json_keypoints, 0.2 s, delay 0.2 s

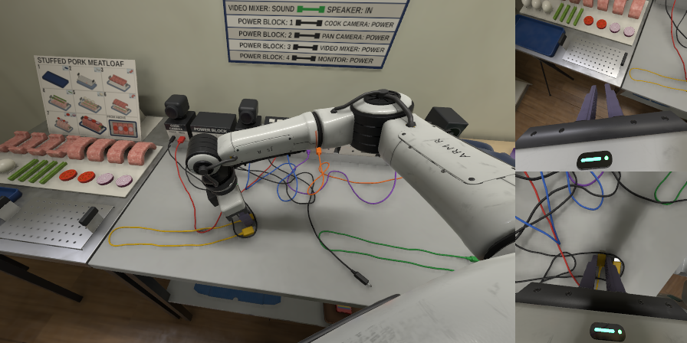R 446 -116 15, 0 -28 -96, -100 3 -1, 19. L 452 360 166, 50 0 -87, 0 -100 0, 20. Base. Head -22 45. Camera 146 -30 505, 66 -26 -71, -37 -93 0
{"right": {"points": [446.6, -83.0, 130.3, 465.9, -116.7, 15.1, 426.9, -115.5, 14.8]}, "left": {"points": [391.7, 359.7, 269.9, 451.7, 339.8, 166.0, 451.9, 379.5, 166.1]}, "base": [0.0, 0.0, 0.000], "head": [-0.377, 0.784]}

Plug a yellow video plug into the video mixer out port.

{"right": {"points": [447.3, -68.1, 133.5, 457.2, -101.5, 18.2, 437.0, -100.8, 18.1]}, "left": {"points": [391.8, 359.5, 269.9, 451.8, 339.7, 166.0, 452.0, 379.3, 166.1]}, "head": [-0.375, 0.784]}
